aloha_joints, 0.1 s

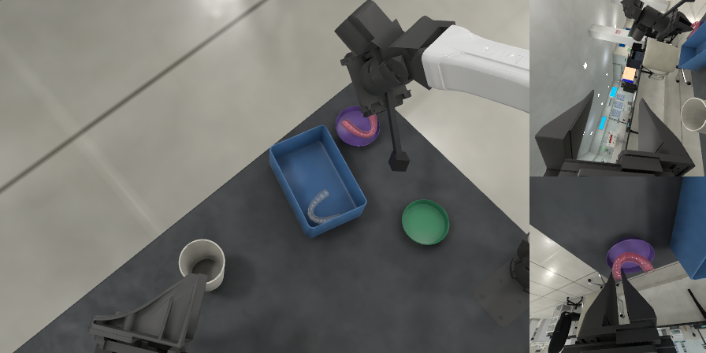R joints 8 12 109 40 100 24, 414 -265 840, 33 -13 -93, 31 95 -3, 12. L joints 2 -22 167 -73 43 101, 312 136 1037, 62 -76 20, 15 -14 -98, 75. Camera 155 159 1752, 28 -22 -93, -61 -79 0
[0.040, -0.380, 2.922, -1.271, 0.747, 1.764, 0.99, 0.134, 0.216, 1.911, 0.693, 1.750, 0.413, 0.16]

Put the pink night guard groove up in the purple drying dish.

[0.040, -0.380, 2.922, -1.271, 0.747, 1.764, 0.99, 0.128, 0.210, 1.986, 0.601, 1.739, 0.411, 0.03]
